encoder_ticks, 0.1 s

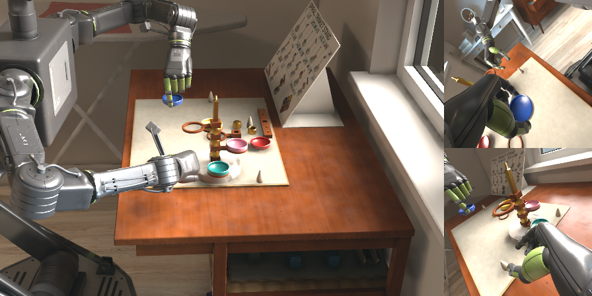R joints 75 64 -91 109 138 -37 -5, 395 -109 82, -46 66 -59, 82 57 0, 19, tips 15 23 124, 15 71 125, 7 43 74, -10 40 66, -21 39 60. L joints 86 60 -75 119 113 -70 -32, 365 145 147, -1 1 -100, 0 100 1, 34, tips 15 -14 125, 15 -81 126, 6 -44 65, -10 -41 57, -21 -40 52. Torso joints 293. Base. Camera 608 -1557 982, -5 86 -50, 100 7 2
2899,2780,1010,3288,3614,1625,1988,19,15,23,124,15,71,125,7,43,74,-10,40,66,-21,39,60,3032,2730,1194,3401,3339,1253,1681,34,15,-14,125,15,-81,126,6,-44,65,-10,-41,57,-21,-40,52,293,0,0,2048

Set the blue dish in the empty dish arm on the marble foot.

2899,2781,1011,3289,3614,1625,1988,19,16,23,124,15,71,125,7,43,74,-10,40,66,-21,39,60,3069,2592,1189,3326,3310,1255,1753,19,16,-26,123,16,-70,125,6,-44,64,-10,-42,56,-21,-41,51,292,0,0,2048
